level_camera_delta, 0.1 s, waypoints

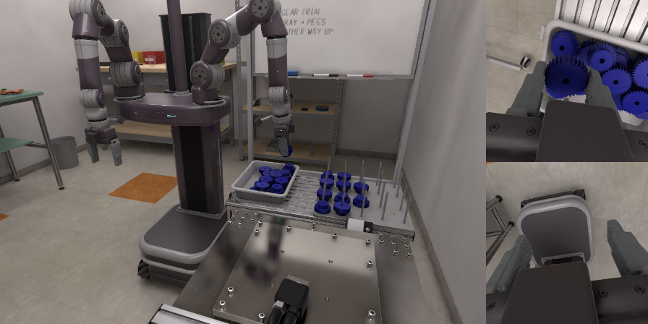R -504 393 974, 0 100 0, -94 0 33, 94. L 159 394 1062, 17 97 19, -29 23 -93, 50. Base. Camera 524, -1 39 92, 100 2 0

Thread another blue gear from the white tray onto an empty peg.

R500500500 L550490490500499505492 B500500500
